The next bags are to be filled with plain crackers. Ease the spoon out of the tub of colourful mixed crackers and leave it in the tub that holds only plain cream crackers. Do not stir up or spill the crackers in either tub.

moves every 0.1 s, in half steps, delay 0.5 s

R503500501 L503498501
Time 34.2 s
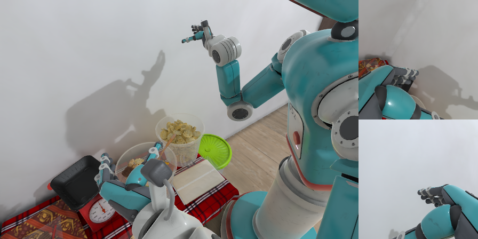C539 R505531400414512550545469584064t510492581i514569582m503570583r492570580l481569568e546582372 L480543289497505600597475504063t510508581i514431582m503430583r492430580l481431568e538574251

hold
Rr500493501l500499501
Ri501500500m501500500r500472496l501484505
Ri502500500r501461481l504464497
Rm501500500r502467465l505460479
Rm501500500r501485469l503475470
Rr501497483l501493476
Rl500501490
Rt500501500i500499500m500499500r500500498l500501496
R501516497493498500500t500514501i500486501m500488500l500500498e507504503
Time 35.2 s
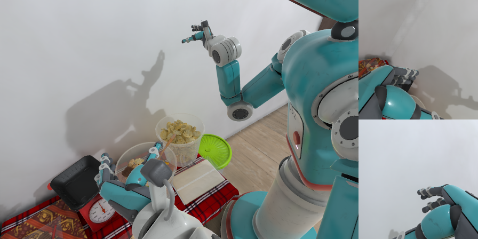C539 R505531400414512550545469584064t510492581i515569582m503570583r492535569l484541570e546582372 L480543289497505600597475504063t510508581i514431582m503430583r492430580l481431568e538574251

R496542491483498499500t500514501e520510508
R495568484472496497500t500512500i500489500m500488500e532514512
R494584480465496497500t500510500i500490500m500488500e538514511
R493592478462494496500t500511500i500489500m500488500e541520492
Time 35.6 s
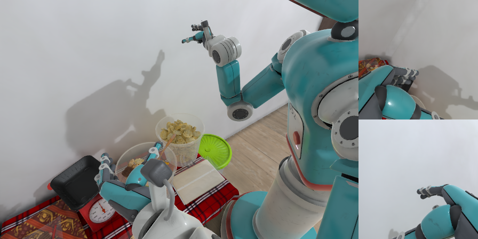C539 R505531400414512550545469584064t510492581i516569582m504570583r494527544l486526541e546582372 L480543289497505600597475504063t510508581i514431582m503430583r492430580l481431568e538574251

R492594477462494496500t500506500i500495500m500495500e540522474
R492594477462494496500t500505500i500496500m500495500e539522465
R492592477463494495500t500507499i499495499m500496499e538516470
R492592477463494495500t502520493i499488496m500490496r500500498l501500498e536510489
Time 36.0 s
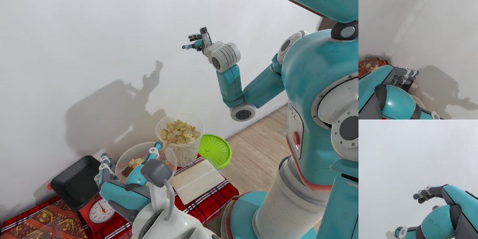C539 R504542397413519546543481588039t510507582i516555583m504556583r493527543l486526540e552585374 L480543289497505600597475504063t510508581i514431582m503430583r492430580l481431568e538574251

R492594477462494496500t500501500i500499500m500499500r501500500l501500500e533506507
R493594478462496496500t500494501i500504501r500500501e529502522
R494592480461496495500t499490503r500500501l500500501e525502517
R495578482461494495500e517500508
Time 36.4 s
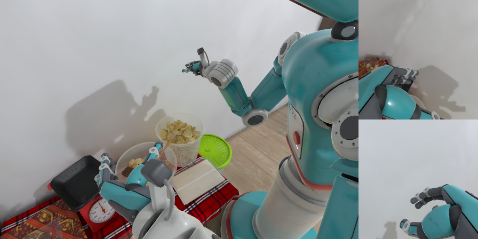C539 R501562392412533535539505592021t510515582i516546583m504547583r493527543l486526540e561589368 L480543289497505600597475504063t510508581i514431582m503430583r492430580l481431568e538574251

R496560486462494496500e511500509
R497542492463494498500e504498509
R499530496463494495500e501500504
R499522496462494496500e497500499
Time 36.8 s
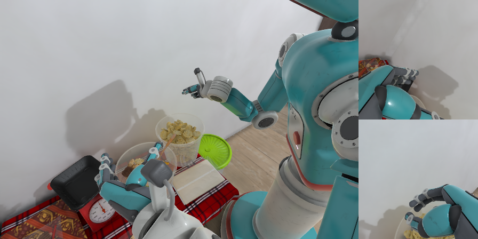C539 R499582387412543522536528589015t510520582i515544583m504544582r494527543l486525539e567590370 L480543289497505600597475504063t510508581i514431582m503430583r492430580l481431568e538574251

R498520497462494496500
R498522497462494496500e496498505
R499522498463494495500e497498509
R499522498465494497500e497496514
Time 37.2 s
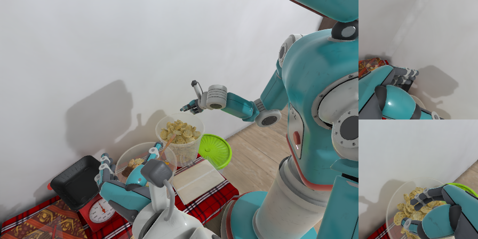C539 R498594384413549506534551579018t510517582i515545583m504545583r494527544l486525540e569590372 L480543289497505600597475504063t510508581i514431582m503430583r492430580l481431568e538574251

R499524496463494498500e497496514
R501522497465494497500
R501520497466494496500
R499518498472496497500
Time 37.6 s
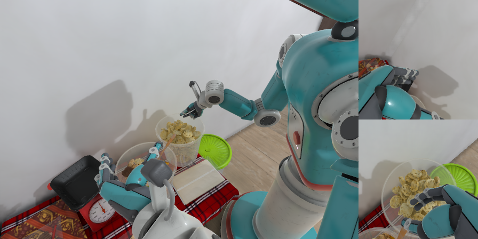C539 R498599382415551488532570564018t510517582i515545583m504545583r494527544l486525540e569590372 L480543289497505600597475504063t510508581i514431582m503430583r492430580l481431568e538574251

R499514498477496498500
R501508497484498498500
R502504499
hold
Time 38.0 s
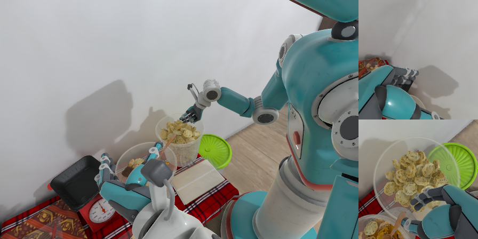C539 R497603381417548472532583546018t510517582i515545583m504545583r494527544l486525540e569589374 L480543289497505600597475504063t510508581i514431582m503430583r492430580l481431568e538574251

hold
hold
hold
hold
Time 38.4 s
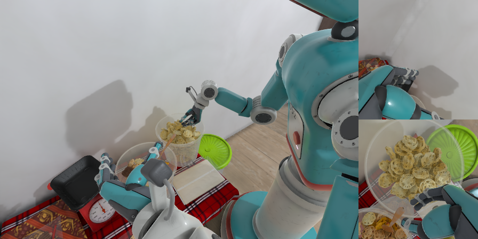C539 R497606381418544464533588534018t510517582i515545583m504545583r494527544l486525540e568589374 L480543289497505600597475504063t510508581i514431582m503430583r492430580l481431568e538574251

R503496501
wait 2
R500502500
R493516493502500503500
R484532487503500505500e497500499
R476540482504500507500e493498504
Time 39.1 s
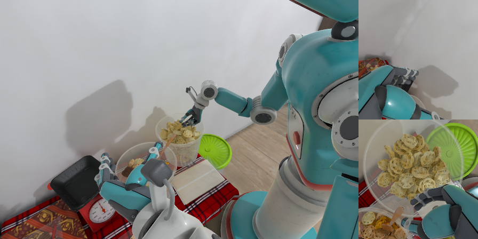C539 R497606381418544464533588534018t510517582i515545583m504545583r494527544l486525540e569589374 L480543289497505600597475504063t510508581i514431582m503430583r492430580l481431568e538574251

R472540480e484498498
R471532478502500503500
R474524479e475498495
R480516484e479496502
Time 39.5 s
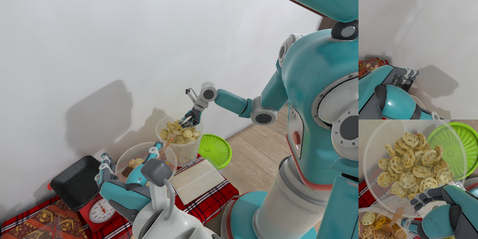C539 R495609379417543464531588535018t510517582i515545583m504545583r494527544l486525540e569590373 L480543289497505600597475504063t510508581i514431582m503430583r492430580l481431568e538574251

R486510490e484496505
R494504494
hold
hold
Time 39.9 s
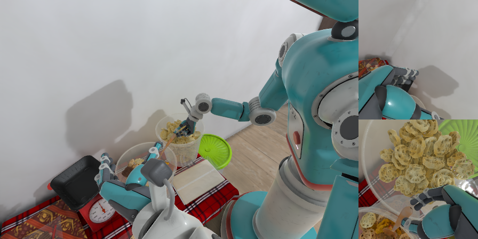C539 R489616375416542465529589537018t510517582i515545583m504545583r494527544l486525540e565589372 L480543289497505600597475504063t510508581i514431582m503430583r492430580l481431568e538574251

Rt500507500i500495500m500495500
hold
Rt500507500i500494500m500495500
Rt500506500i500494500m500495500
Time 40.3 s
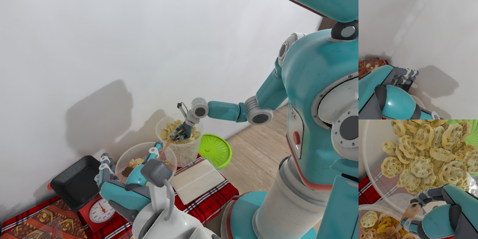C539 R487618373416542465529588537018t510517582i515545583m504545583r494527544l486525540e564589373 L480543289497505600597475504063t510508581i514431582m503430583r492430580l481431568e538574251

Rt500506500i500494500m500495500
Rt500505500i500494500m500495500
Rt501511497i499494498m500496498
R501498502t504528483i497487493m499489492r500500498l500500499
R501492502497498502500t508538466i495480487m498482486l500500498
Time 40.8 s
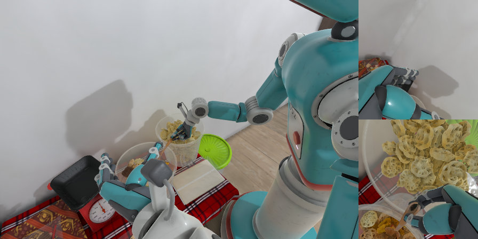C539 R487618373416542465529588537004t510524583i515538583m504539583r494527544l486525540e564589373 L480543289497505600597475504063t510508581i514431582m503430583r492430580l481431568e538574251

R502486503492498506500t509538460i494477484m498480484r500500498l501500498
R505476504489500509500t508537462i494476483m498479483r500500498
R506466506488500510500t507537463l501500498
R508456509488500510500m498479484r500500498
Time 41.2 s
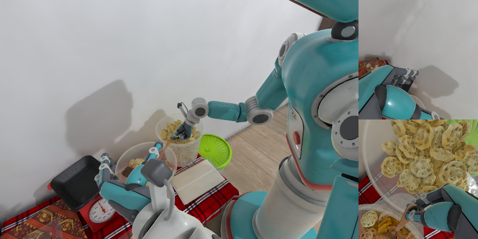C539 R487618373416542465529588537000t510528583i515535583m504535582r494527543l486525539e564589373 L480543289497505600597475504063t510508581i514431582m503430583r492430580l481431568e538574251

R509452511488500510500
R510454508489500509500
R510458508491500508500m498480484r500500498l500500499
R507464507492500506500
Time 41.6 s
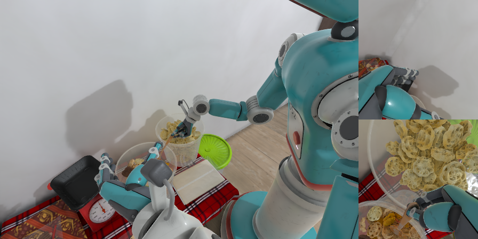C539 R488613374414535462524592531000t511530582i516535583m504535582r494527541l487525537e565589374 L480543289497505600597475504063t510508581i514431582m503430583r492430580l481431568e538574251

R504472507492500506500
R503482505
hold
hold
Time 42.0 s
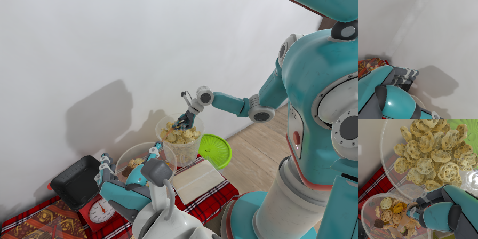C539 R489604376412526459518596524000t511530582i516535583m504535582r494526539l487526536e567589376 L480543289497505600597475504063t510508581i514431582m503430583r492430580l481431568e538574251

hold
R516504521498506504500
R530510542494510506500
R544514560490514507500
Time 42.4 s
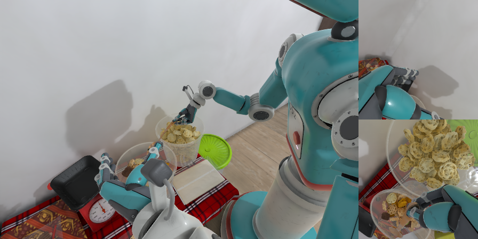C539 R490600377412523458516597520000t511530582i516535583m504535582r494526538l486525535e567588377 L480543289497505600597475504063t510508581i514431582m503430583r492430580l481431568e538574251

R550516572488518508500
R553516577489520509500e549492516
R553516577489520509500
R556516578489520509500
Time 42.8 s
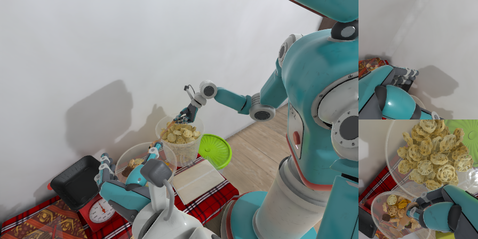C539 R492601381410520461514597518000t511530582i516535583m504535582r494526538l486525535e571588378 L480543289497505600597475504063t510508581i514431582m503430583r492430580l481431568e538574251

R556518578488520508500
R552518576488518508500
R549520571491518508500
R538530554493514507500
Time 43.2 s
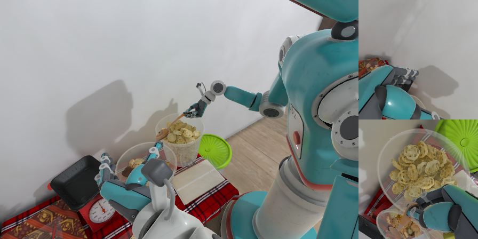C539 R503604396405512472510599508000t511530582i516535583m504535582r494526538l486525535e581587380 L480543289497505600597475504063t510508581i514431582m503430583r492430580l481431568e538574251

R524542532495508503500
R510544515497504502500
R505540504t506537464m498480485r500501499l500501499
R502528499
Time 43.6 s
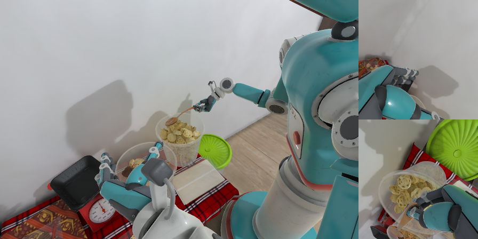C539 R513608412401505485505600500000t511530582i516535583m504535582r494526538l486525535e587585382 L480543289497505600597475504063t510508581i514431582m503430583r492430580l481431568e538574251

R501520497
R502516499
R500514500
R500510500
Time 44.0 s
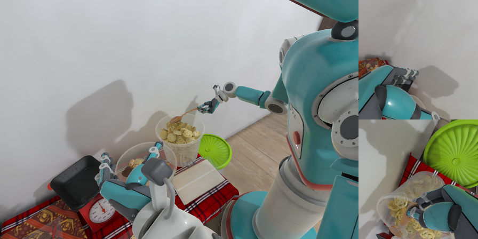C539 R517616417401502489503600497000t511530582i516535583m504535582r494527538l486526535e585586382 L480543289497505600597475504063t510508581i514431582m503430583r492430580l481431568e538574251

R500508500
hold
hold
hold
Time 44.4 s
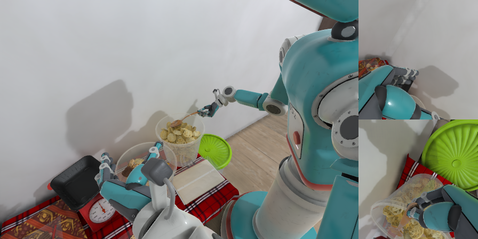C539 R517620417401502489503600497000t511530582i516535583m504535582r494527537l486526534e584586381 L480543289497505600597475504063t510508581i514431582m503430583r492430580l481431568e538574251

hold
hold
Rt501524486i497486493m499489494
R502500499t501500500i500499500m500499500
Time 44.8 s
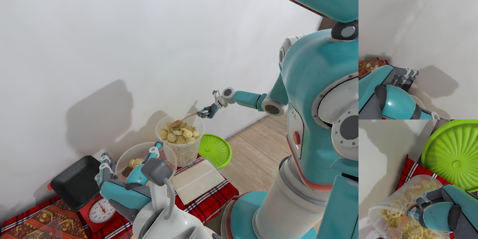C539 R516622417401502489503600497000t511530582i516535583m504535582r494527537l486526534e583586381 L480543289497505600597475504063t510508581i514431582m503430583r492430580l481431568e538574251

Rt501498500i500502500m500502500
Rt501497499i501504500m500504500
Rt500490499i501510500m500511500r500500501l500500501
Rt499485499i500513499m500514500r500499504l500500502
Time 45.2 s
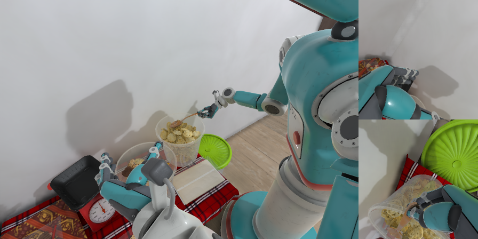C539 R516622417401502489503600497000t510529582i515536583m504535582r494527537l486526534e583586381 L480543289497505600597475504063t510508581i514431582m503430583r492430580l481431568e538574251

Rt499488500i500509499m500509500r500500503l500499503
Ri499504500m500503500r500500502
Rt500499501r500500501
Ri500499500r500500501l500500501
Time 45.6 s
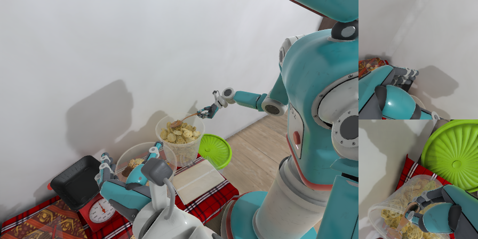C539 R516622417401502489503600497007t511524582i516541583m504540583r494527537l486526534e583586381 L480543289497505600597475504063t510508581i514431582m503430583r492430580l481431568e538574251

hold
Rr500500501l500500501
Rl500500501
Rr499500502l500500502
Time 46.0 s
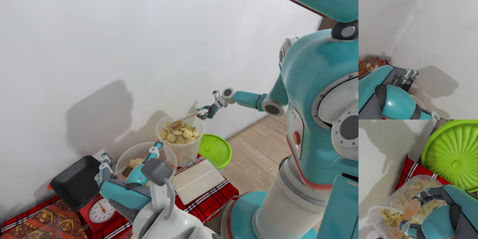C539 R516622417401502489503600497026t510513582i516549583m504549583r494527541l486526537e583586381 L480543289497505600597475504063t510508581i514431582m503430583r492430580l481431568e538574251

hold
R506498501
R524498508
R544498516
R560486523
R566468524
R554444520
R535430513
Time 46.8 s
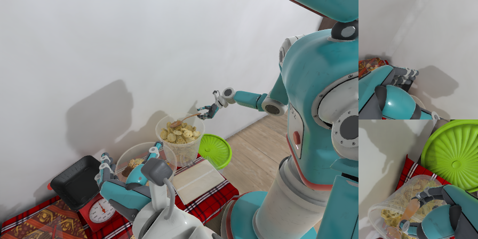C539 R518622418401502488503600497026t510513582i516548583m504549583r493527543l486526540e584586381 L480543289497505600597475504063t510508581i514431582m503430583r492430580l481431568e538574251

R524432508
R519444507
R511466502
R504486499500500500500
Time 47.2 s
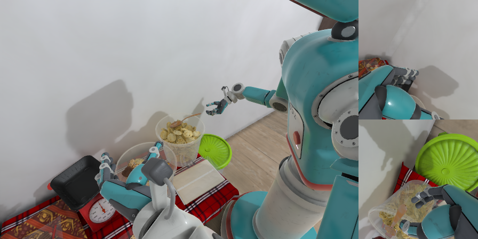C539 R530616422401502489503600497026t510513582i516548583m504549583r493527543l486526540e592583382 L480543289497505600597475504063t510508581i514431582m503430583r492430580l481431568e538574251

hold
hold
hold
hold
